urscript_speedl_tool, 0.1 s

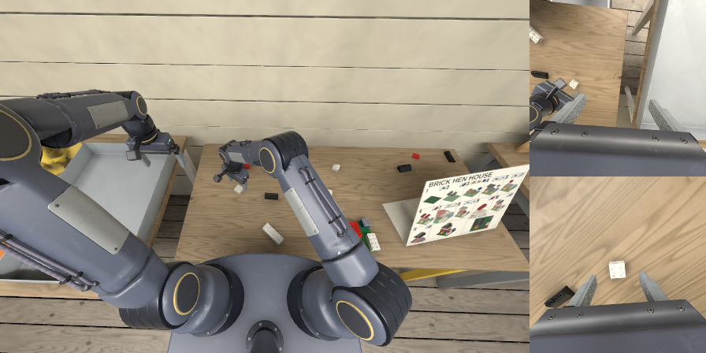R -122 775 472, 0 100 0, -81 0 59, 73. L -332 528 401, 0 100 0, -100 0 2, 110. Base. Camera 835, 0 83 55, 100 0 0

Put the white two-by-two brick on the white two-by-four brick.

speedl(in_tool([0.007, 0.002, 0.067, 0.00, 0.00, 0.00]), a=5) # right
rq_move(138) # right
speedl(in_tool([0.000, 0.000, 0.000, 0.00, 0.00, 0.00]), a=5) # left
rq_move(0) # left
set_base([0.000, 0.000, 0.00])
